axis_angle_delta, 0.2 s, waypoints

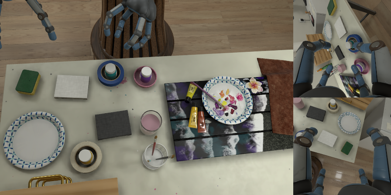R 480 -441 245, 56 2 -83, -36 -90 -26, 195, tips 0 -110 179, 109 0 179, 0 109 179, -109 0 179. L 469 -115 169, 58 -53 -62, -80 -23 -55, 103, tips 0 61 179, 61 0 179, 0 -61 179, -61 0 179. Camera 1009 -162 922, -36 13 -92, 12 99 10

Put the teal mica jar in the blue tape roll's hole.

right position: 0.0 0.0 0.0; rotation: -0.92 -0.18 -0.35 0.1
left position: -1.2 1.0 1.1; rotation: 0.39 0.41 0.83 0.1; gripper: 10.4; thumb: 0.0 0.0 0.0; index: 0.0 0.0 0.0; middle: 0.0 0.0 0.0; ring: -0.1 0.0 0.1
